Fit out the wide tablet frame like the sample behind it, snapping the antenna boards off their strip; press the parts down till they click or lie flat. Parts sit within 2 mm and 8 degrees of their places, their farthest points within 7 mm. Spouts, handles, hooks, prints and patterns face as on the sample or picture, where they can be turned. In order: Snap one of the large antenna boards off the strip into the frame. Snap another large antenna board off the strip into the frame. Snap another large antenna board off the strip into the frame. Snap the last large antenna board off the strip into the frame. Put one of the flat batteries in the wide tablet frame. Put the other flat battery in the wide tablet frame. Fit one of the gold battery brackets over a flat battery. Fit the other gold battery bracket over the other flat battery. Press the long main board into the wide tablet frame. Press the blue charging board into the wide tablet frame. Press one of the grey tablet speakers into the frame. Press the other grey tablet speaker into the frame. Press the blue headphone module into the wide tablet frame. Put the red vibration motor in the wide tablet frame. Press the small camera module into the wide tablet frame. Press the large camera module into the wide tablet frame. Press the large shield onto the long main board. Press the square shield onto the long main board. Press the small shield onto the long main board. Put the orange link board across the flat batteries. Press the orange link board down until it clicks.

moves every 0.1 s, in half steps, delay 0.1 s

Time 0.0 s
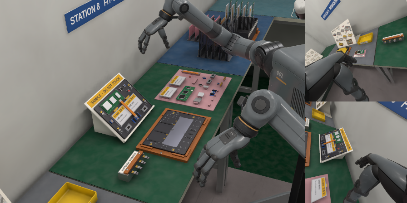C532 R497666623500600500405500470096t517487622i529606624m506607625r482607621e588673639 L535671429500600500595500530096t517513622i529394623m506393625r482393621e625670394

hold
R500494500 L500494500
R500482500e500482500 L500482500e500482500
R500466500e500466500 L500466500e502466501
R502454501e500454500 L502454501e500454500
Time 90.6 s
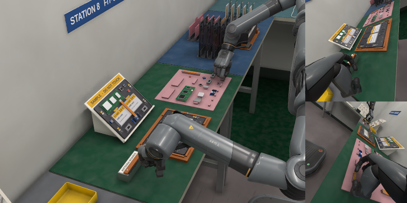C532 R579716635500600500440500420013t517525608i526565609m506544569r487540561e663618646 L492700461500600500542500409009t517472607i526436609m506456574r487460566e583664411

R500484500
R496466494
R482450472m500501498r500501499
R464444449
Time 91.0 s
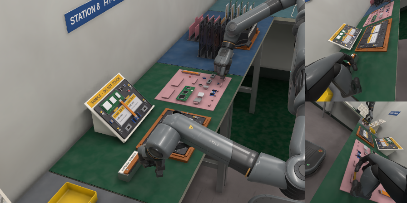C532 R578712635500600500440500420012t517526608i526565610m506544566r487541558e664616646 L492700461500600500542500409009t517472607i526436609m506456574r487460566e583664411

R443460426
R432484408m500501499r500501499e453524516
R426496401e439532519
R428498402
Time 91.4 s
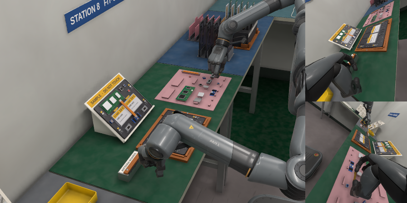C532 R567704619500600500440500420013t517526608i526565610m506545564r487542557e659618647 L492700461500600500542500409009t517472607i526436609m506456574r487460566e583664411

R427500399
R427500399
R428500402
R426500401
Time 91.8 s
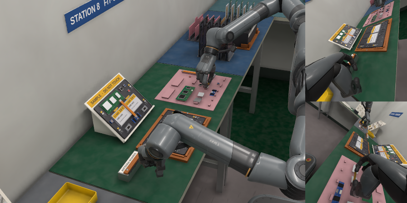C532 R551704597501600500441500420013t517526608i526565610m506545564r486543557e642628650 L492700461500600500542500409009t517472607i526436609m506456574r487460566e583664411

R428500402e400536479
R426502401
R426502401
R427502404
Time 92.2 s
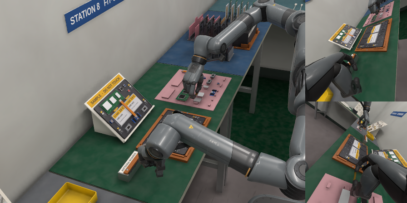C532 R533703573501600500441501420013t517526608i526565610m506545564r486543557e614638643 L492700461500600500542500409009t517472607i526436609m506456574r487460566e583664411

R429504405
R431508405e411520434
R441518421e427520437
R454530440e450520449
